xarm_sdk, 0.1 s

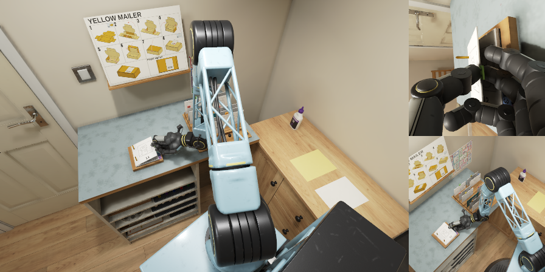R 679 -58 72, 71 58 -41, -23 -36 -90, 0, tips 0 -6 173, 30 19 178, 0 15 177, -30 -25 119. Camera 1 154 906, 51 -41 -76, -63 -78 0
arm.set_servo_cartesian([678.6, -57.5, 72.1, -114.5, -6.9, -47.7])
arm.set_gripper_position(0)
arm.move_thumb(0.0, -5.9, 173.1)
arm.move_index(30.3, 18.7, 178.2)
arm.move_middle(0.0, 15.1, 176.5)
arm.move_ring(-30.3, -25.1, 119.0)

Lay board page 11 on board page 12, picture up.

arm.set_servo_cartesian([678.6, -57.6, 72.1, -114.5, -6.9, -47.7])
arm.set_gripper_position(166)
arm.move_thumb(0.0, -32.9, 177.1)
arm.move_index(30.3, 18.4, 178.1)
arm.move_middle(0.0, 22.1, 176.5)
arm.move_ring(-30.3, -25.4, 119.5)
